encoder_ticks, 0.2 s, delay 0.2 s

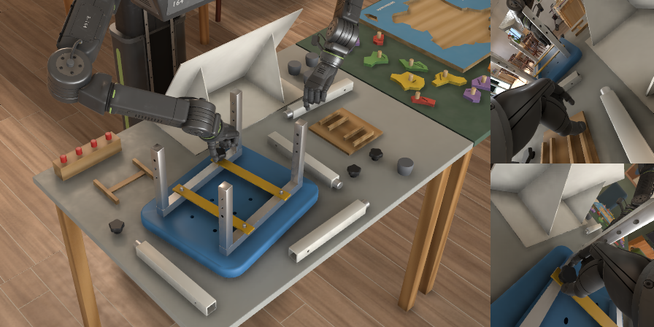R joints 58 57 -83 102 -74 59 106, 411 -178 82, 0 0 -100, -26 96 0, 17, tips 10 19 105, 17 60 106, 5 38 59, -9 35 52, -18 34 47. L joints 84 56 -120 109 103 -26 -45, 414 158 70, 1 0 -100, -15 99 0, 23, tips 13 -15 105, 13 -64 105, 5 -36 62, -8 -34 55, -18 -33 50. Torso joints 705. Base. Camera 1412 -1037 1203, -55 52 -66, 68 73 1
2713,2697,1103,3206,1204,2717,3254,17,10,19,105,17,60,106,5,38,59,-9,35,52,-18,34,47,2998,2685,681,3292,3216,1752,1533,23,13,-15,105,13,-64,105,5,-36,62,-8,-34,55,-18,-33,50,705,0,0,2048

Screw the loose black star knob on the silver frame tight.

2713,2699,1103,3207,1203,2716,3255,20,15,16,104,11,63,105,5,38,59,-9,35,51,-18,34,47,2999,2685,680,3293,3215,1752,1534,23,13,-15,104,12,-64,105,5,-37,61,-8,-34,55,-18,-33,49,705,0,0,2048
